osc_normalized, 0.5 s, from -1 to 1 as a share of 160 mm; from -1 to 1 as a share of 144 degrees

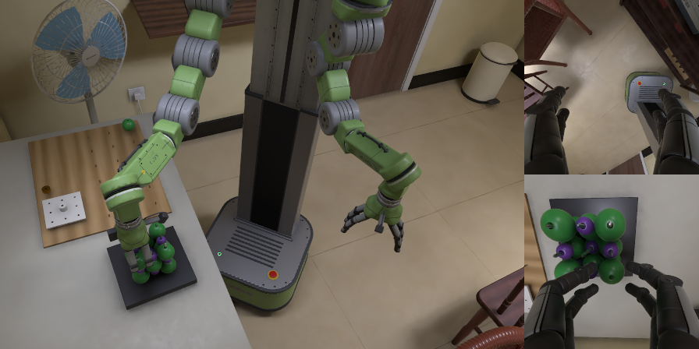R 644 -134 965, 0 0 -100, 66 75 0, 40, tips 19 -28 147, 18 28 147, -18 29 147, -18 -28 147. L 334 411 987, 0 0 -100, 0 -100 0, 126, tips 18 74 147, 18 -74 147, -18 -74 147, -18 74 147. Base. Camera 1144 317 1993, -65 -19 -74, -37 93 8

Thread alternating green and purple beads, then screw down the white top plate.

[-0.245, -0.281, 0.253, 0.000, 0.000, -0.003, 0.36, 0.000, 0.000, 0.000, 0.000, 0.000, 0.000, 0.000, 0.000, 0.000, 0.000, 0.000, 0.000, 0.001, 0.002, -0.001, 0.000, 0.000, 0.000, -1.00, 0.000, 0.000, 0.000, 0.000, 0.000, 0.000, 0.000, 0.000, 0.000, 0.000, 0.000, 0.000, 0.000, 0.000, 0.000]
